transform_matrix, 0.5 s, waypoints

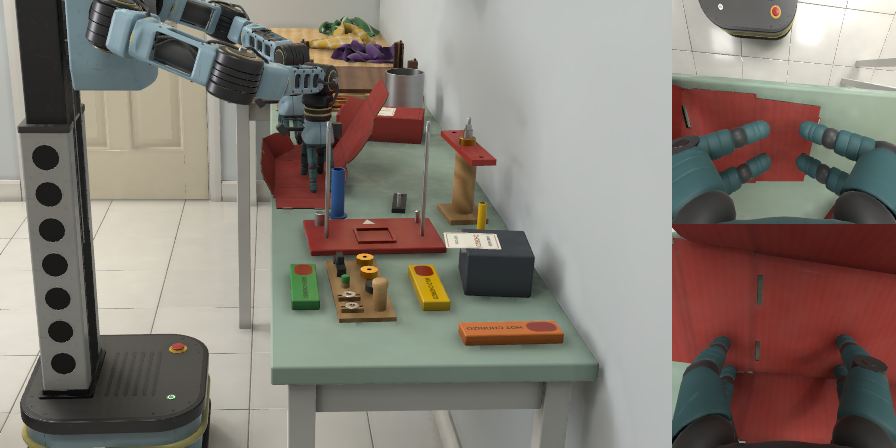R 478 -120 15, 0 0 -100, -10 100 0, 111, tips 18 -64 132, 19 63 132, -19 66 131, -19 -64 132. L 433 157 12, 0 4 -100, -5 100 4, 24, tips 19 20 109, 19 -20 109, -19 -20 109, -19 20 109. Base. Camera 327 -2090 644, 9 93 -35, 100 -9 2
right matrix: -0.995 -0.097 0.004 0.478 -0.097 0.995 0.003 -0.120 -0.004 0.003 -1.000 0.015; gripper: 0.111; thumb: 0.018 -0.064 0.132; index: 0.019 0.063 0.132; middle: -0.019 0.066 0.131; ring: -0.019 -0.064 0.132
left matrix: -0.999 -0.053 0.003 0.433 -0.053 0.998 0.039 0.157 -0.005 0.038 -0.999 0.012; gripper: 0.024; thumb: 0.019 0.020 0.109; index: 0.019 -0.020 0.109; middle: -0.019 -0.020 0.109; ring: -0.019 0.020 0.109
base: 0.000 0.000 0.000

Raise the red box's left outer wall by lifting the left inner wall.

right matrix: -0.992 -0.125 0.002 0.476 -0.125 0.992 0.002 -0.120 -0.002 0.002 -1.000 -0.001; gripper: 0.112; thumb: 0.018 -0.066 0.131; index: 0.019 0.065 0.131; middle: -0.019 0.065 0.132
left matrix: -0.998 -0.048 0.026 0.430 -0.055 0.869 -0.492 0.187 0.001 -0.493 -0.870 0.017; thumb: 0.019 0.021 0.109
